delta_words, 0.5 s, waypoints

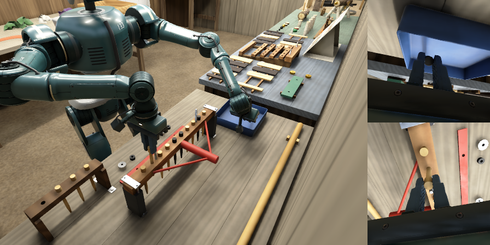R -104 492 511, 1 100 0, -82 0 57, 14. L 287 640 852, 37 76 53, -82 1 57, 14. Base. Camera 702, 0 61 79, 100 1 0

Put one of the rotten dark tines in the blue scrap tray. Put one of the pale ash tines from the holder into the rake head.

R down 53 tipaway 0 close 14 L left 3 down 13 near 3 tipaway 0 close 14 B500500500
